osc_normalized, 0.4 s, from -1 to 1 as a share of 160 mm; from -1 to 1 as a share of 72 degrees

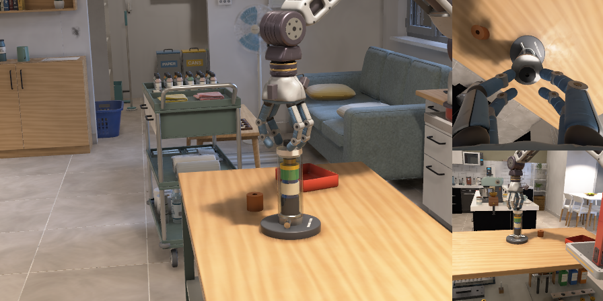R 806 322 214, 0 0 -100, -70 71 0, 39, tips 18 -27 146, 18 28 146, -18 27 146, -18 -27 146. Camera 1114 1885 572, -11 -97 -23, -99 12 -3

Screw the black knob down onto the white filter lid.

[-0.062, 0.023, -0.002, 0.000, 0.000, 0.515, 0.39, 0.000, 0.000, 0.000, 0.000, 0.000, 0.000, 0.000, 0.000, 0.000, 0.000, 0.000, 0.000]
